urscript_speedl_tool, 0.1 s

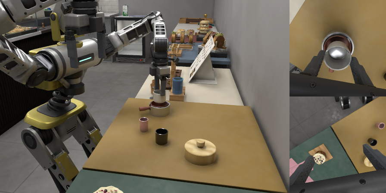R -157 175 723, 0 100 0, 46 0 89, 110. L 67 419 1115, 0 100 0, 32 0 -95, 58. Base. Camera 530, 0 37 93, 100 0 0

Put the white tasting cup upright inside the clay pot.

speedl(in_tool([0.000, 0.000, 0.000, 0.00, 0.00, 0.00]), a=5) # right
rq_move(0) # right
speedl(in_tool([0.001, -0.002, 0.021, 0.00, 0.00, 0.00]), a=5) # left
rq_move(142) # left
set_base([0.000, 0.000, 0.00])
